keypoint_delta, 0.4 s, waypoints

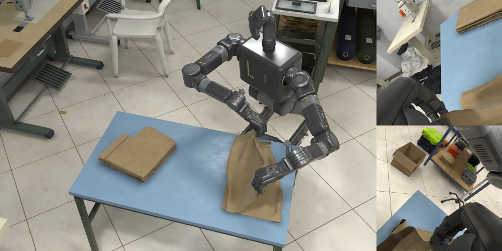R 320 1428 1427, 5 100 -1, 98 -5 -20, 0, tips 14 52 119, 22 57 125, 5 59 126, -13 51 122, -28 53 109. L 290 1380 1061, -9 100 -1, 100 9 3, 0, tips 15 -45 122, 23 -58 126, 4 -58 126, -13 -50 122, -28 -52 110. Base. Camera 1565, -1 70 72, 100 1 0

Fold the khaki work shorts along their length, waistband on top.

R468478510500501500500501499t507528482i498477488m500485492r500500500l500500500 L448463513502499502502500503t507465478i497525488m501515493r500499500l500499500 B500500500
